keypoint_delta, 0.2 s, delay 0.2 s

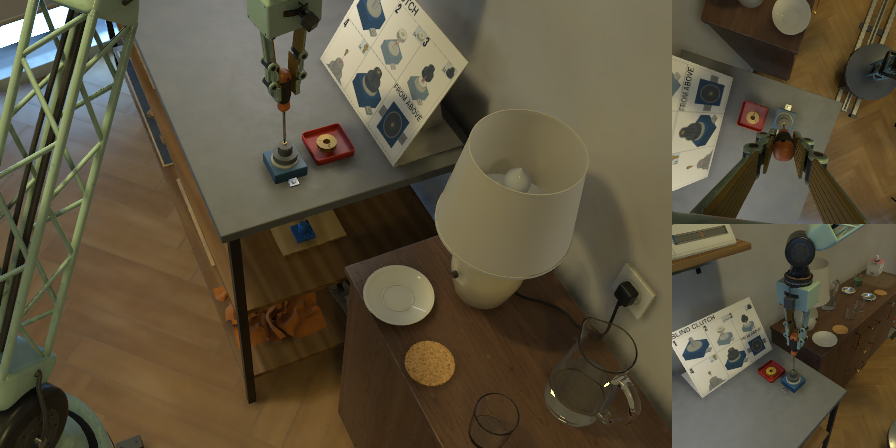R -66 1013 1168, -1 100 2, -83 0 -56, 32. Camera 1266, 3 78 62, 100 -4 0

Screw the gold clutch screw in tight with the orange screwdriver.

R497503499481500472526500532
